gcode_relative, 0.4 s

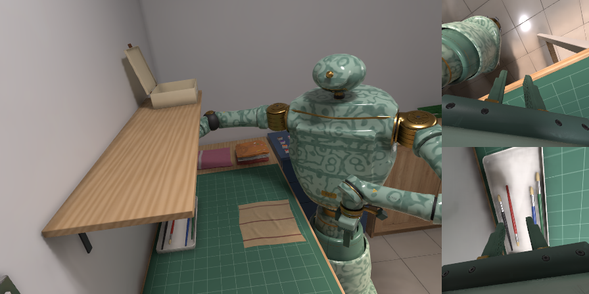R 452 -568 941, 1 -21 -98, -64 75 -17, 38. L 324 112 872, -1 0 -100, 100 -7 -1, 30. Base. Camera 1076 223 1606, -70 -56 -43, -57 81 -13

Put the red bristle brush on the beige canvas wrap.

T1 G91 G1 X34.9 Y1.3 Z-48.8 A6.7 B0.1 C-0.3 S37.6
